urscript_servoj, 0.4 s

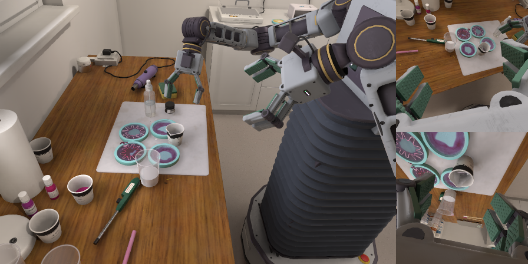R joints 47 36 -43 99 -106 78 -29, 618 -78 153, 19 56 -81, -95 30 -2, 88. L joints 22 50 4 143 -114 92 51, 479 225 343, 65 -36 -67, -12 -92 38, 112. Torso joints 281. Camera 626 701 635, -7 -78 -63, -100 4 6
servoj([0.8223, 0.6362, -0.7539, 1.7364, -1.8413, 1.3590, -0.5034]) # right
rq_move(55) # right
servoj([0.3821, 0.8757, 0.0616, 2.4954, -1.9885, 1.6040, 0.8842]) # left
rq_move(0) # left
set_torso([0.281])

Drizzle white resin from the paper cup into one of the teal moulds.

servoj([0.8355, 0.5198, -0.8387, 1.6361, -1.9885, 1.3464, -0.3974]) # right
servoj([0.3797, 0.8750, 0.0636, 2.4965, -1.9881, 1.6031, 0.8833]) # left
